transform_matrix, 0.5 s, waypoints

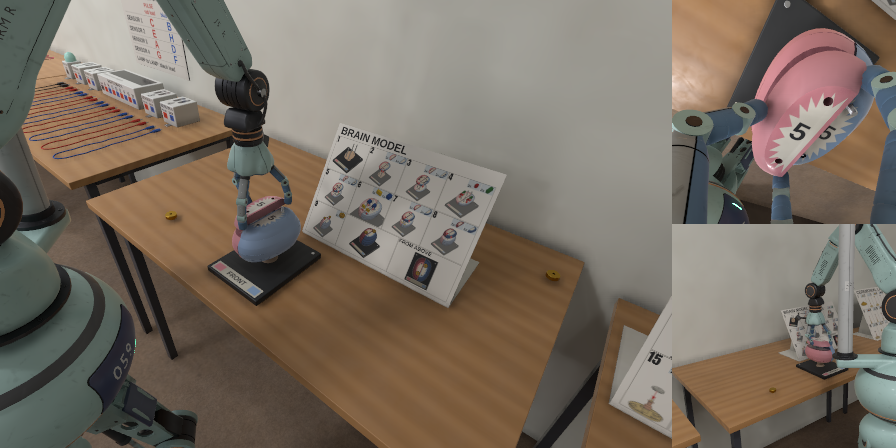R 298 309 152, 1 -1 -100, 69 -73 1, 98, tips 0 -24 146, 65 34 148, -65 34 147. Base. Camera 356 -395 598, 14 80 -58, 99 -15 4
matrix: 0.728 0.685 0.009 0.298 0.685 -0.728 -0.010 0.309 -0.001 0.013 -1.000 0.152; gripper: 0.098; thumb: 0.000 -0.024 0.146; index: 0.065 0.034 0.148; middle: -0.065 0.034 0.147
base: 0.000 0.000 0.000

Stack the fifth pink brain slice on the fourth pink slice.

matrix: 0.728 0.685 0.009 0.298 0.685 -0.728 -0.009 0.309 0.000 0.013 -1.000 0.147; gripper: 0.083; thumb: 0.000 -0.025 0.143; index: 0.065 0.031 0.148; middle: -0.065 0.030 0.148
